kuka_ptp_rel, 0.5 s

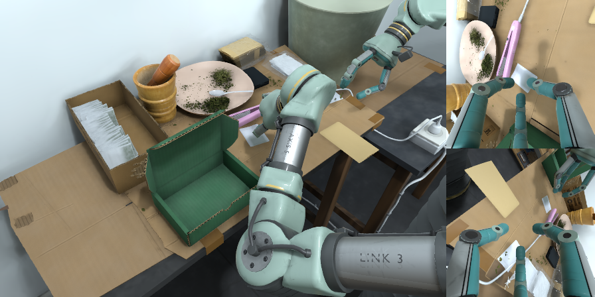R joints 53 50 -59 91 126 -71 22, 528 -175 88, 11 74 -67, 91 20 37, 47, tips 0 -32 146, 27 16 146, -27 16 147. L joints 46 25 -50 108 63 -101 126, 581 78 77, 56 -24 -79, -70 -65 -30, 25, tips 0 21 146, 18 -11 146, -18 -10 146. Torso joints 327. Base. Camera 179 539 619, 54 -43 -72, -64 -77 -2

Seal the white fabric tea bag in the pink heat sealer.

R: PTP_REL {A1 -0.02, A2 0.07, A3 0.02, A4 0.09, A5 -0.02, A6 0.03, A7 0.00}
R: GRIP(47.2)
L: PTP_REL {A1 1.89, A2 -3.56, A3 0.12, A4 -10.32, A5 -2.74, A6 6.57, A7 -7.07}
L: GRIP(25.7)
